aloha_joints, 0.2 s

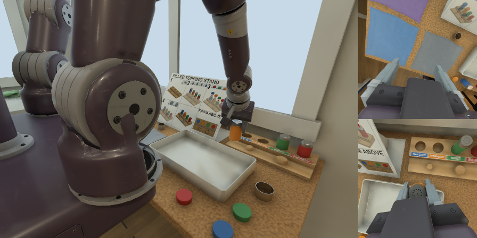R joints -1 13 49 85 65 9 -79, 538 -144 131, 48 16 -86, 31 -95 0, 42. L joints 40 26 -12 117 3 44 -33, 361 433 246, 8 2 -100, 18 -98 0, 94. Torso joints 710. Base. Camera -31 -401 393, 67 65 -37, 70 -71 2
[0.706, 0.460, -0.215, 2.045, 0.060, 0.776, -0.569, 1.00, -0.025, 0.232, 0.850, 1.480, 1.142, 0.160, -1.383, 0.45, 0.710, 0.000, 0.000, 0.000]

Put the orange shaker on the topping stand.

[0.705, 0.462, -0.215, 2.043, 0.059, 0.777, -0.567, 1.00, 0.005, 0.476, 0.558, 1.518, 1.009, 0.134, -1.213, 0.38, 0.710, 0.000, 0.000, 0.000]
